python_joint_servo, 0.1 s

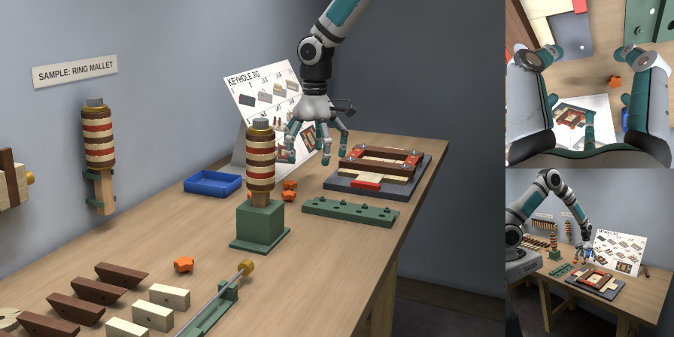R joints 8 42 100 0 38 -35, 597 -78 928, -1 0 -100, 90 44 -1, 122, tips 0 -71 147, 64 -21 147, 40 55 147, -40 55 147, -65 -21 147. Torso joints 777. Base. Camera 181 1109 1309, 42 -85 -32, -90 -44 -1
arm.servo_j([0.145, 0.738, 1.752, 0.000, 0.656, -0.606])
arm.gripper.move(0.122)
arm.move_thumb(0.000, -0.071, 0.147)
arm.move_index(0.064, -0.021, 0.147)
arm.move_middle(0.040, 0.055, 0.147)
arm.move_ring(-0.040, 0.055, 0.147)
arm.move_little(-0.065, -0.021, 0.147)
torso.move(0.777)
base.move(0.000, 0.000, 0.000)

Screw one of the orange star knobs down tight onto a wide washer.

arm.servo_j([0.071, 0.790, 1.663, 0.002, 0.692, -0.876])
arm.gripper.move(0.105)
arm.move_thumb(0.000, -0.064, 0.147)
arm.move_index(0.053, -0.017, 0.147)
arm.move_middle(0.033, 0.046, 0.147)
arm.move_ring(-0.034, 0.046, 0.147)
arm.move_little(-0.054, -0.018, 0.147)
